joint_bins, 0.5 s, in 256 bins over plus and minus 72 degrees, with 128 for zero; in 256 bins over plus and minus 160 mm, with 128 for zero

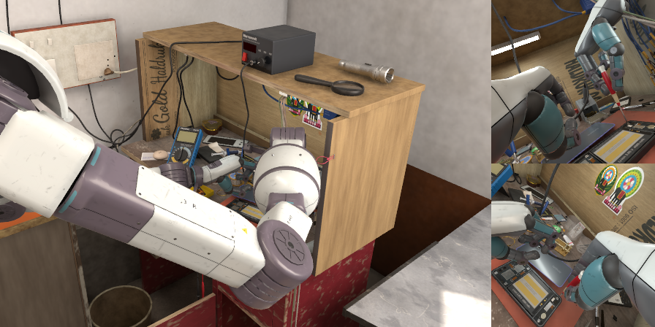R joints 64 27 -58 84 48 -55 13, 796 -5 858, 0 9 -100, 83 56 5, 0, tips 22 43 153, 24 69 154, 9 56 79. L joints 28 21 -26 90 -24 -8 55, 791 97 827, 69 -31 -65, -65 11 -75, 0, tips 24 -45 133, 27 -72 136, 9 -54 92. Torso joints 527. Base. Camera -74 -853 1592, 58 66 -47, 76 -65 3

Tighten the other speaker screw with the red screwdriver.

126 127 129 131 117 125 143 0 128 128 128 128 128 128 128 128 128 128 128 128 128 128 128 128 0 128 128 128 128 128 128 128 128 128 128 128 128 128
